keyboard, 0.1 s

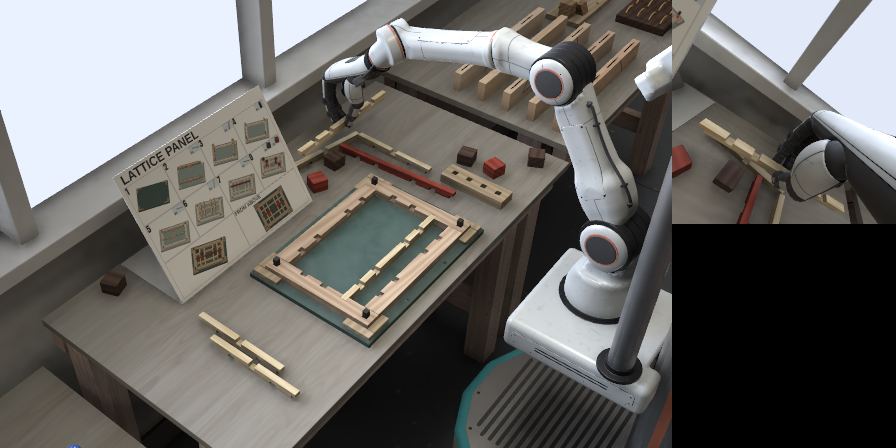R 14 1238 1772, -1 100 1, -75 -2 66, 9, tips 21 51 177, 33 80 179, 8 81 178, -14 60 80, -31 60 73. Base. Camera 1318, 0 67 74, 100 0 0

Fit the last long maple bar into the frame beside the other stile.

> d15 r1 s19 x9
